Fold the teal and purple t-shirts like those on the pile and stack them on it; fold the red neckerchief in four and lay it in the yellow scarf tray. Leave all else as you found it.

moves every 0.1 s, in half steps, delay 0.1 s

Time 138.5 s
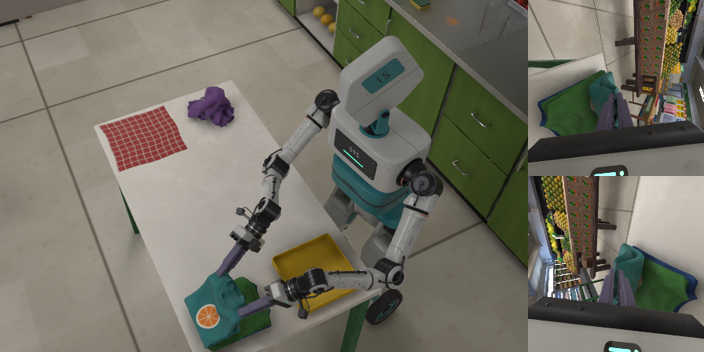C550 R464898480439552440548584525009e510891589 L482898446416553485451416475007e601895480

R522530513505500491500 L522530513505502493500
R522530513503500492500 L523528511503500492500
R523528511503500492500 L523528511503500492500
R519526509505502493500 L521526511505500493500
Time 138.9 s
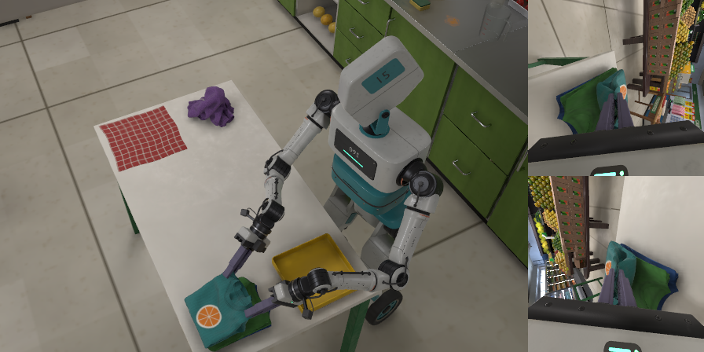C550 R469904483443558442553580527009e512894591 L487904449420558487446420473007e605897480

R517522506503500494500 L517520508505500495500
R513518506503500496500 L513516506503500494500
R509512507503500496500 L509514505
R508508503 L505510505500500498500
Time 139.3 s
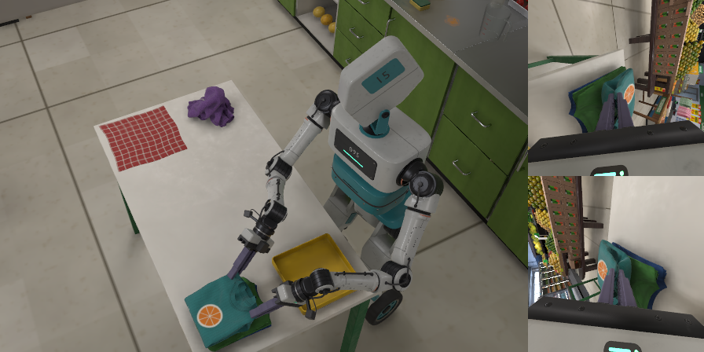C550 R472909484445561443556578529009e513896592 L491908451422562489443423471007e607898480

R504506503 L504504503
hold
hold
L500500498
hold
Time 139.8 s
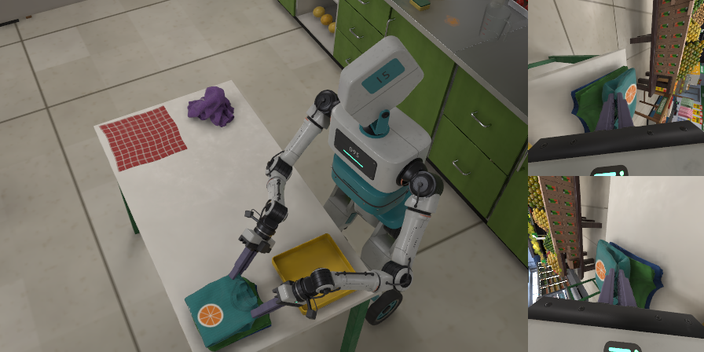C550 R473910485445562443557577529009e514897592 L491909451423562489443423471007e608899480

R504500503500500498500 L504502503500500498500
R509502505 L509504505
R517506508500500498500 L515508508502500498500
R521510511503500496500 L519510511503500496500
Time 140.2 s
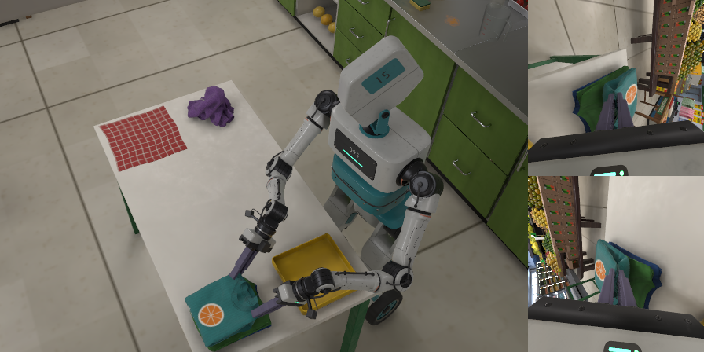C550 R474910485446562443557577529009e514897592 L492910451423563489442424471007e609899480

R520510513503500496500 L520512513503502496500
R521514511503500496500 L521516511503502496500
R519518509503500494500 L519518509503500496500
R517518508 L517520510503500496500
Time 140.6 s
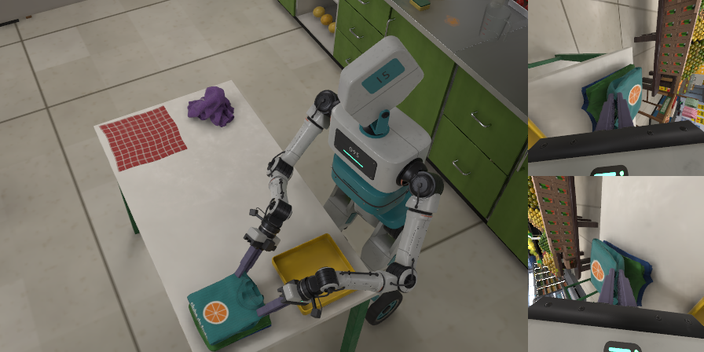C550 R478912488447564444559575530009e515900594 L497912454424565490440426470007e613901480

R517520508503500496500 L515520510503500496500
R515524508503500496500 L513522508503500496500
R513522506 L511524506
R509522505500500498500 L509522505e509512509
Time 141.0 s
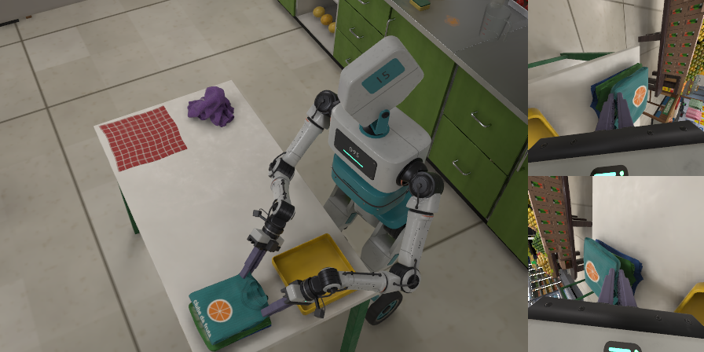C550 R482917489449567445562572531009e516902595 L500917456426567491438428468007e616903481

R508518503 L508516503e507510509
R504512501 L504512503
R502506500 L502508500
hold
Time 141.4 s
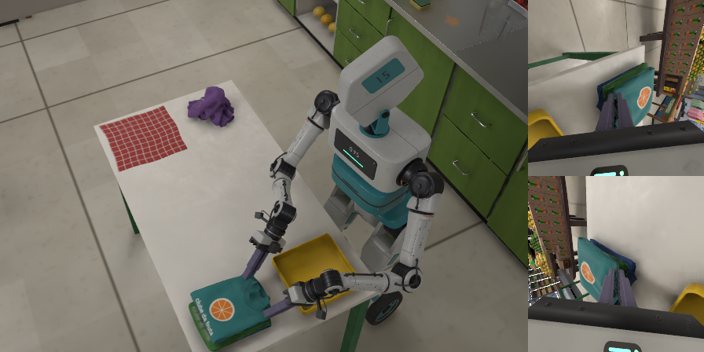C550 R484920490450567445562572531009e517904597 L501921456426567492438428468007e618905482

L500502500500500498500
hold
hold
R500502500
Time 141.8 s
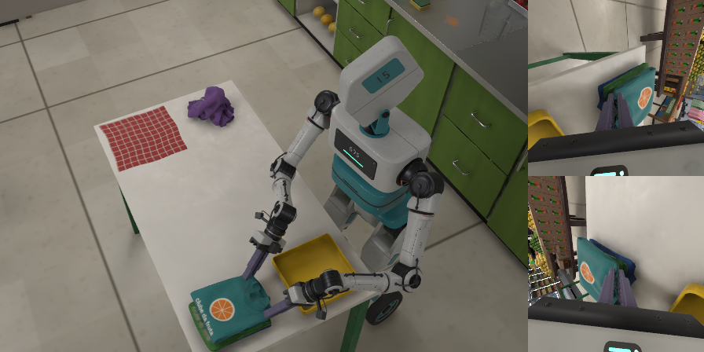C550 R484921490450567445562572531009e518904597 L502921456427567491438428468008e618905482

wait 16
R500500500500500500507 L500500500500500500508
R498498500 L498498498
R494496497500500500519 L496496497500500500520
R492494497 L492492497
R494496497502498498509 L490492497500500500514
R493492495 L490490497
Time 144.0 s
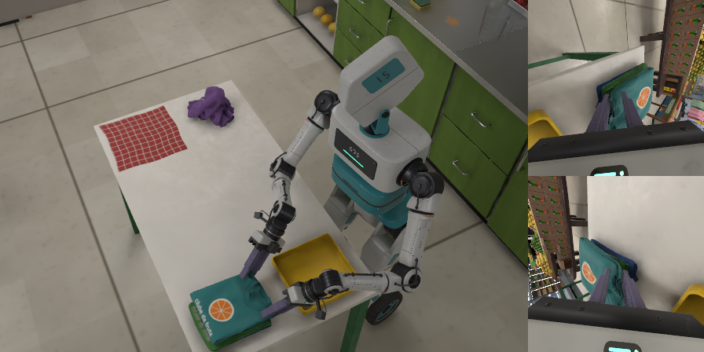C550 R483920490450567445562572531028e517903596 L501920456427567491438428468028e617904482

R494494497 L494494497
R502496500 L504496501
R509498507 L512500504
R516500512 L520502505
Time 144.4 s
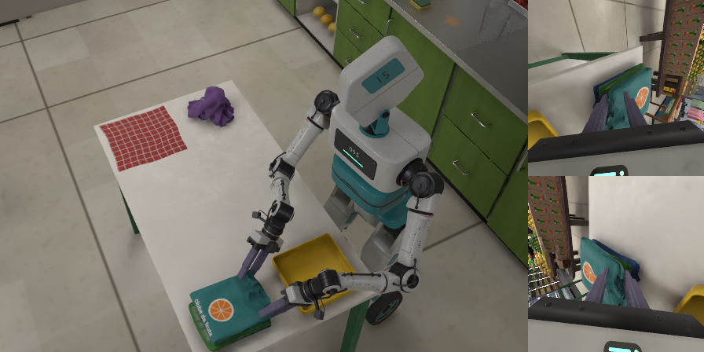C550 R482919489451568445562572532036e516902596 L500919456426567491438428468035e616903482

R518502515 L523502507
R522502515 L527500508
R526502518 L529500510
R527498520 L531496512
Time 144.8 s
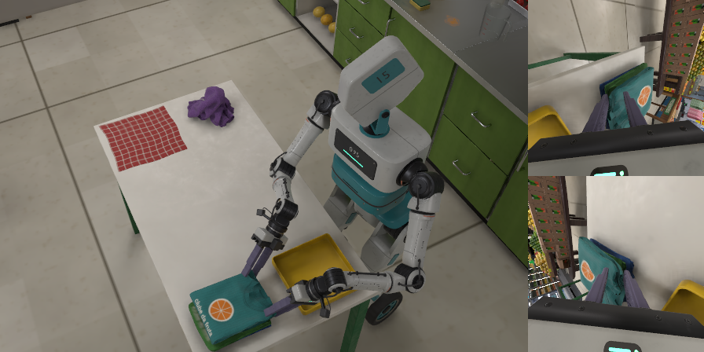C550 R486919492450567445562572532036e517905598 L505919457426567491438428468035e621905482

R527490520 L533492513
R527478520 L533478511
R525464520 L531464510
R520448515 L525450510e504490488
